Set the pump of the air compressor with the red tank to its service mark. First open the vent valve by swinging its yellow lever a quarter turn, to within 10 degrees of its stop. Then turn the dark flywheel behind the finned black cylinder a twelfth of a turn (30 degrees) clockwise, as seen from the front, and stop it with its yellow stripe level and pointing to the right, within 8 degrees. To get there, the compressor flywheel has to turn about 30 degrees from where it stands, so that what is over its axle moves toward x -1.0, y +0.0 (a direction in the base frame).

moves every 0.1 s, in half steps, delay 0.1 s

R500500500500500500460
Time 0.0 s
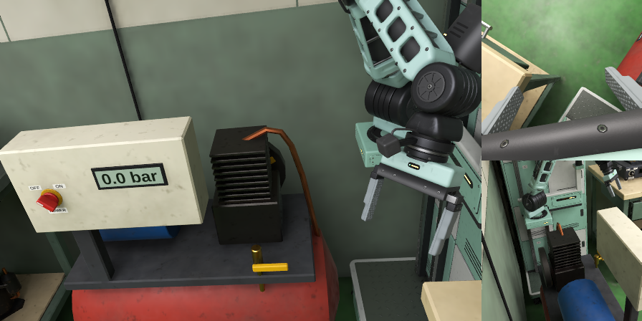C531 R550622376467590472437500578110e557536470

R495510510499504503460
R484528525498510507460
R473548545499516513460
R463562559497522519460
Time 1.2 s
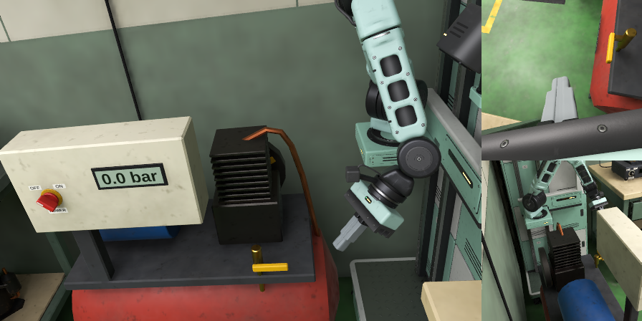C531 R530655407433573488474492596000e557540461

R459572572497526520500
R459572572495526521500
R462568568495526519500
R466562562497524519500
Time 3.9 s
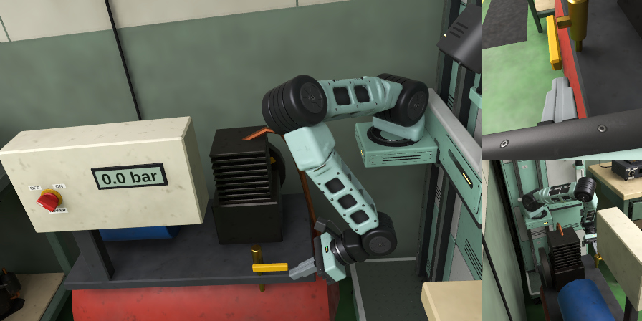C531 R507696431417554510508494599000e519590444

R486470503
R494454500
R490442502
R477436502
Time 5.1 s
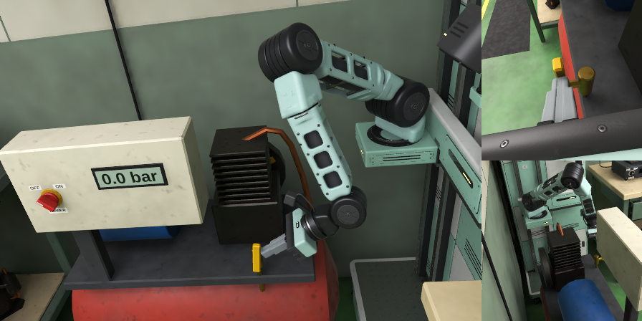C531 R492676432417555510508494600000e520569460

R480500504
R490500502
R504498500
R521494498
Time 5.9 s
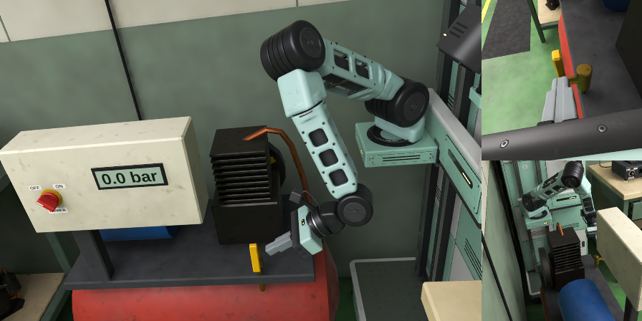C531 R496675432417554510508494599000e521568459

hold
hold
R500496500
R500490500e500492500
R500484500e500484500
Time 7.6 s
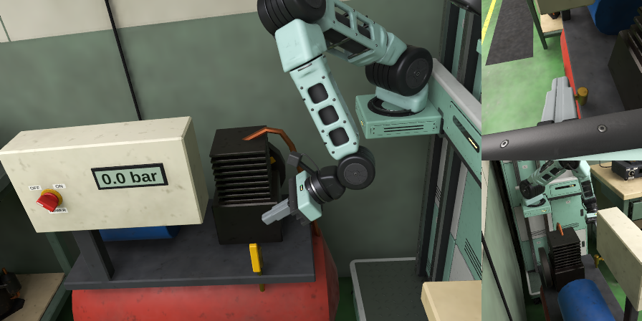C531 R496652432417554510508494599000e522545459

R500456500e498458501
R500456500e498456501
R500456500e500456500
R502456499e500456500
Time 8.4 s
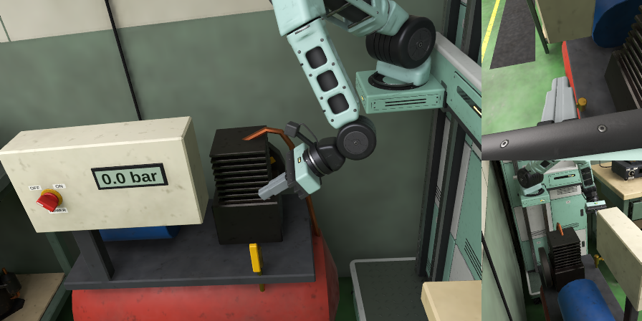C531 R496634432417554510508494599000e522528459

R503454501e501456502
R500458500e498458501
R500458500e499458498
R502456499e500456500
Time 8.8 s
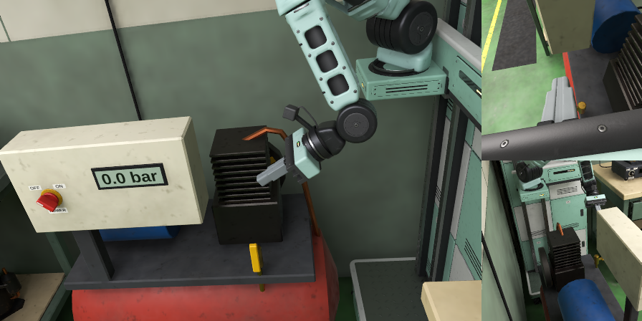C531 R496625432417554510508494599000e522519460

R502456499e500456500
R502454499e501456502
R500458500e500458500
R502458499e497460499
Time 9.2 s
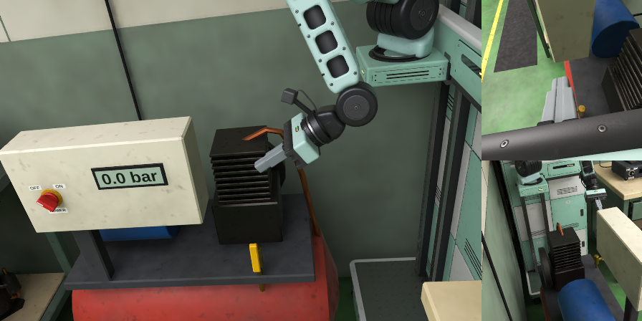C531 R496616432417554510508494600000e522510459

R502456499e497458499
R502452499e500454500
R501454502e500454500
R501454502e500454500
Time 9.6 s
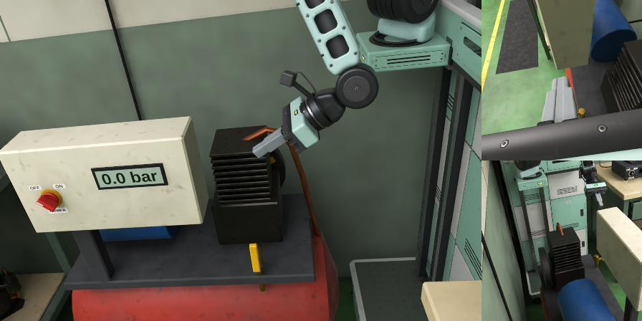C531 R496607432417554510508494599000e522502459

R502456499e500456500
R502456499e500458500
R502456499e500458500
R502460499e497460499
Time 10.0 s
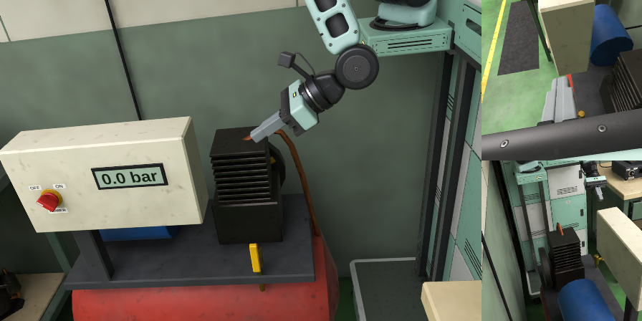C531 R496598432417554510508494599000e522493459

R502468499e495468493
R502476499e495476493
R503486501e497486497
hold
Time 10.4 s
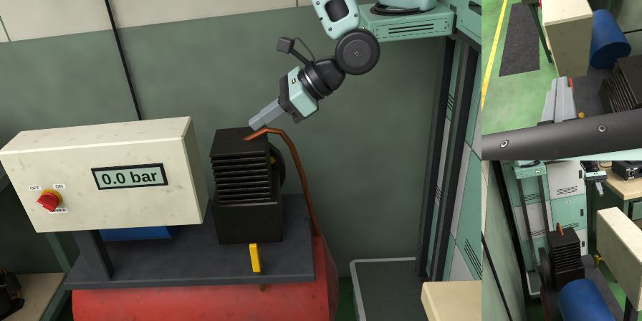C531 R496593432417554510508494599000e521486458

R500496500
hold
R502496499
hold
R503498501500500500540
R497504514500502500540
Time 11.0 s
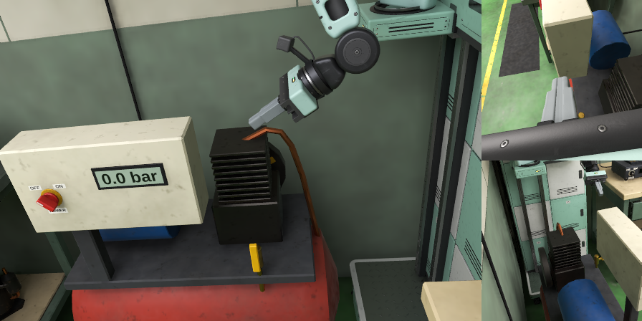C531 R496592432417554510508494599000e521485459

R489512539498504501540
R479524568496506501534
R473532590496508501500
R471536602496510501500
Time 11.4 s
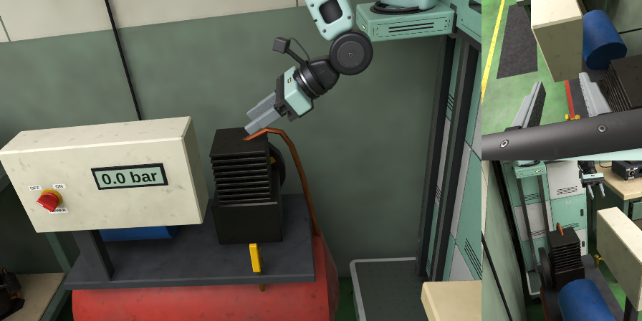C531 R494595439417554511510495599047e519487461

R469536609496510501500e439544580
R471532608497510503500e425560615
R472530610497510503500e428568640
R473526607497508503500e447564650
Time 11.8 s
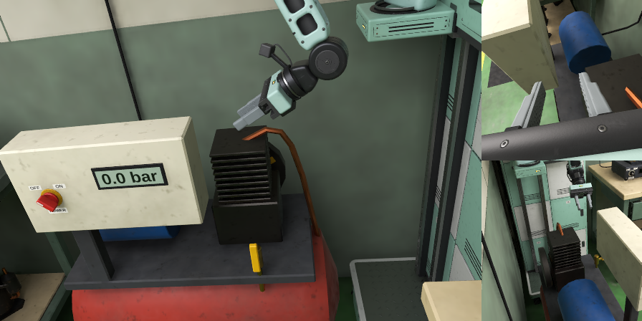C531 R488602460417554516517498598047e507495477

R472522610497508503500e465558658
R475518611498508505500e481556666
R477514612500506506500e500550659
R482516614503504507500e514544651
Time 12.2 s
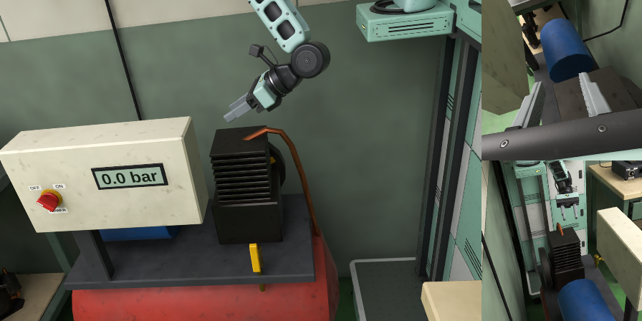C531 R482607482417552520523500597047e499507508

R487516615503502507500e528536637
R497524608501498508500e538544636
R509534606501496508500e549556636
R527550592502494506500e553570632
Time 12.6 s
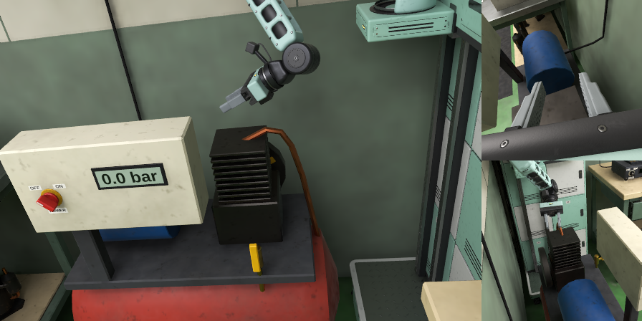C531 R479611505415548521525500597047e503516537

R503498501500500500500
R502498506
R501498504
hold
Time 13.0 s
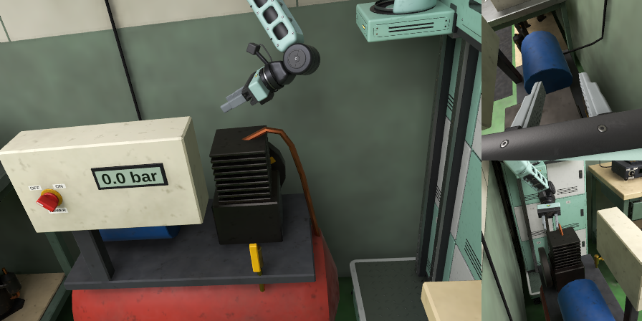C531 R479612505414547521524500597047e504516538

hold
R503498503500500500500e499498492
Re495490483
Re493486477
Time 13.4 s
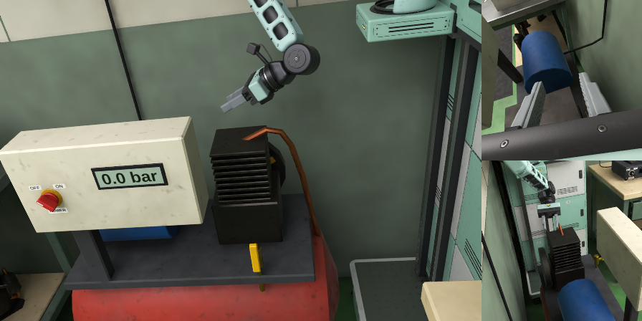C531 R479612505414547521524500597047e504516538

Re493488477
R501500497
hold
hold
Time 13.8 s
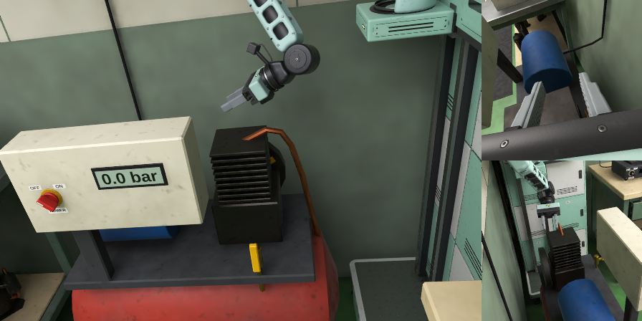C531 R479612506414548520523500597047e502514534

hold
hold
R502498499
R502498499504498499500
R502500499508496499500
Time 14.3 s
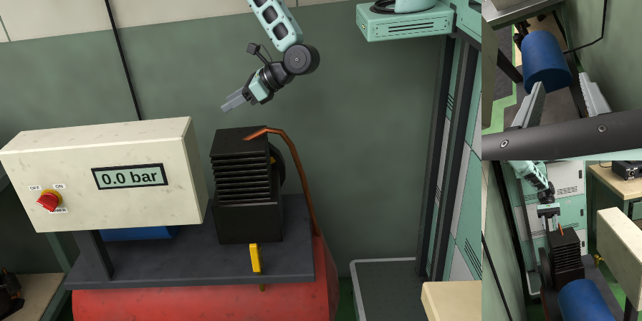C531 R479612505414548520523500597047e502514534

R502500499512494497500e499500496
R504500499514492497500
R504498499516490496500e500498500
R504500499519486495500
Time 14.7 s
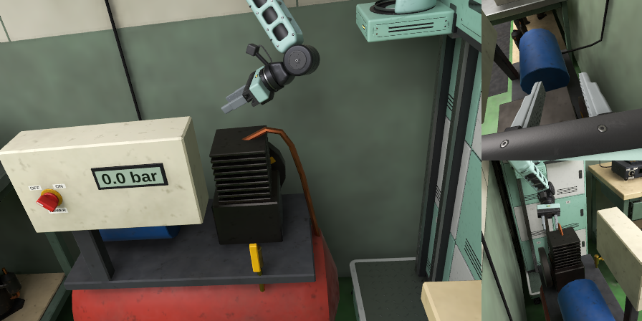C531 R479613506415548521520493598047e502514533

R503500501524486495500e499498496
R503500501528484494500e499498492
R503502503531482492500e499496496
R503502501533480491500e499496492
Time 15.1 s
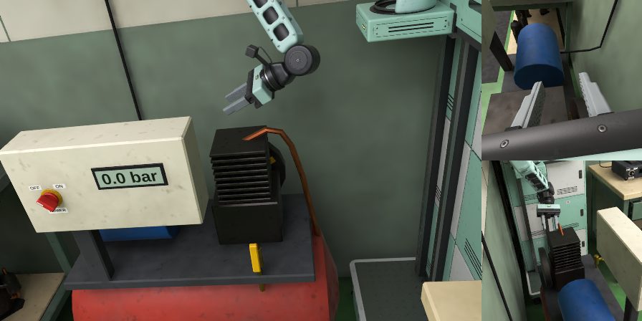C531 R479613506414548520509477597047e502514532

R504502500535478491500e499498492
R504502500539476491500e497496486
R505502502541476490500e497496486
R503502503545474489500e497494488
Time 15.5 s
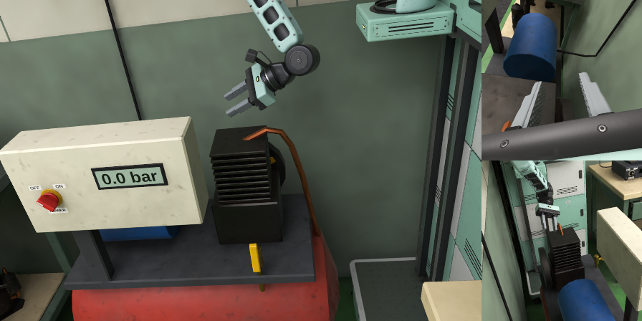C531 R480613506415549519495457590047e501513530

R503502503547472488500e497492488
R503502503551470489500e496494484
R503502503553468488500e497496482
R503500503555466487500e499492486
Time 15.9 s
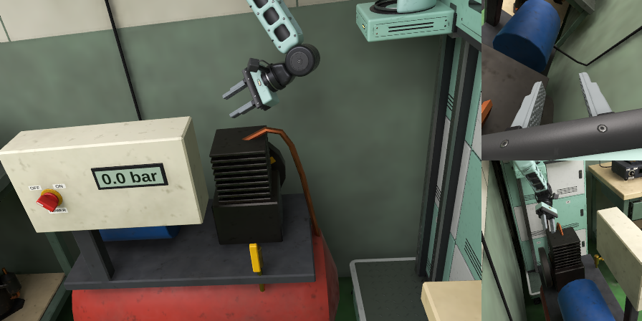C531 R480615507415549518473429566047e501512527

R504500505556466489500e496492484
R504502505558464488500e496496480
R504502505561462487500e497494482
R504500505563462486500e498492484
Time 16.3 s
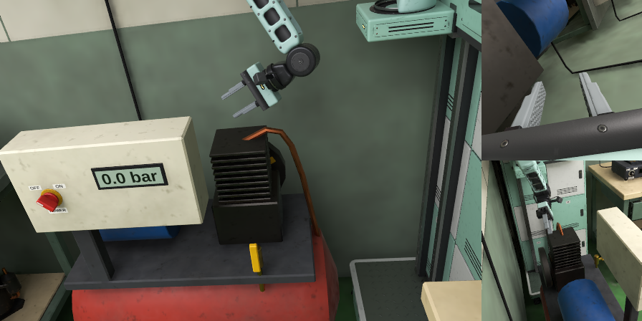C531 R481615508415549517455414525047e500511524

R504498505565462485500e500492483
R503498507566460487500e499492481
R503500507568460486500e498494477
R501498508568458486500e499492477
